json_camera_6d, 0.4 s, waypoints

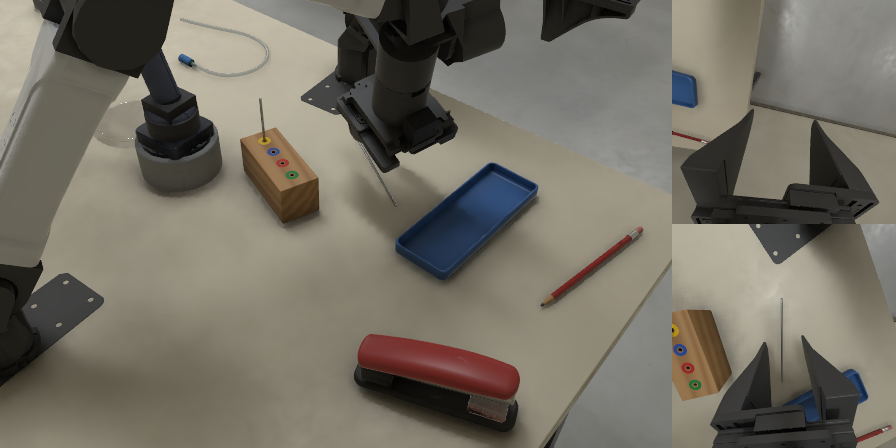R 42 -121 830, -2 44 90, 86 -45 24, 44. L 283 -259 875, 3 70 71, 60 -58 55, 75. Camera 555, 0 -72 -70
{"right": {"position": [0.042, -0.121, 0.830], "rotation": [-0.509, -0.776, 0.372, 0.860, -0.450, 0.240], "gripper": 0.044}, "left": {"position": [0.283, -0.259, 0.875], "rotation": [-0.803, -0.410, 0.432, 0.595, -0.584, 0.552], "gripper": 0.075}}

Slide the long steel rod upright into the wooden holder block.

{"right": {"position": [0.041, -0.122, 0.837], "rotation": [-0.340, -0.869, 0.360, 0.933, -0.265, 0.242], "gripper": 0.044}, "left": {"position": [0.283, -0.259, 0.875], "rotation": [-0.803, -0.410, 0.433, 0.596, -0.583, 0.552], "gripper": 0.075}}
